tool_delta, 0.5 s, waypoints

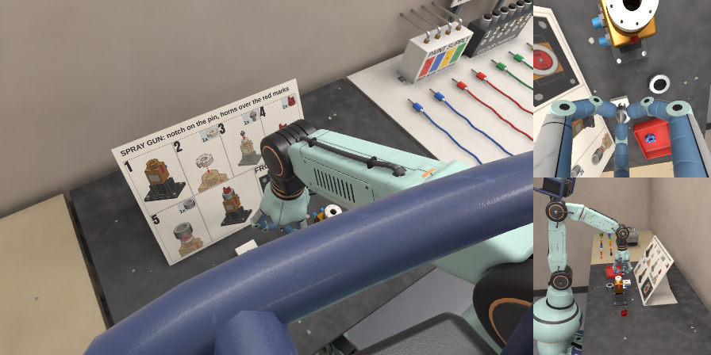R 47 649 330, 0 100 0, -26 0 -97, 16, tips 0 -17 131, 13 8 131, -15 7 131. Camera 772, 2 82 57, 100 -2 0

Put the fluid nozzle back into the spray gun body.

R579460440499501502485t500513491i483488486m520491485
